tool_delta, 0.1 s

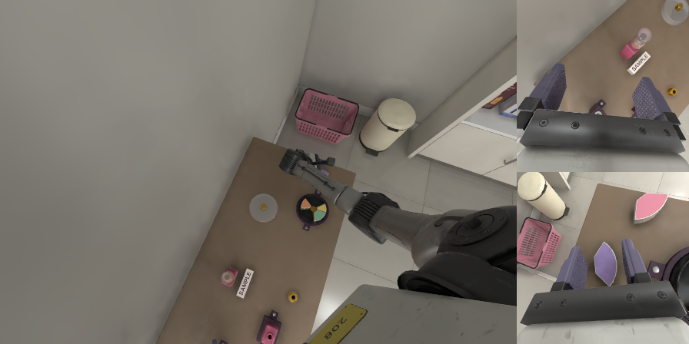R 249 891 349, 77 64 5, 6 0 -100, 50. L -153 716 -196, -19 67 72, 97 0 26, 94. Base. Head -39 69. Camera 933, 0 93 36, 100 0 0

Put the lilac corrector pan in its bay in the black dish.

R494499505500500500495 L500500500 B500500500 E501500
